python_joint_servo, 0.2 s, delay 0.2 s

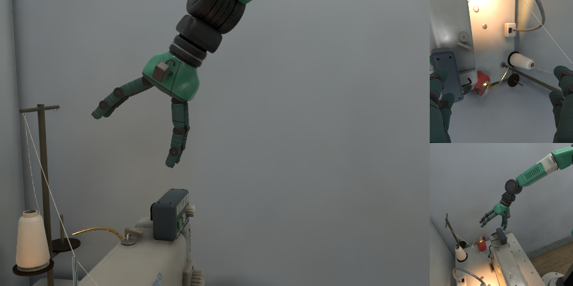R joints 24 33 92 33 31 -57, 658 -190 1158, 53 7 -85, 84 12 53, 126, tips 18 -74 147, 18 74 147, -18 74 147, -18 -74 147. Torso joints 915. Camera 322 473 1249, 29 -95 -14, -96 -29 0
arm.servo_j([0.420, 0.574, 1.603, 0.570, 0.548, -0.987])
arm.gripper.move(0.126)
arm.move_thumb(0.018, -0.074, 0.147)
arm.move_index(0.018, 0.074, 0.147)
arm.move_middle(-0.018, 0.074, 0.147)
arm.move_ring(-0.018, -0.074, 0.147)
torso.move(0.915)

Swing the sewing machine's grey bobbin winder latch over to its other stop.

arm.servo_j([0.424, 0.568, 1.610, 0.568, 0.551, -0.989])
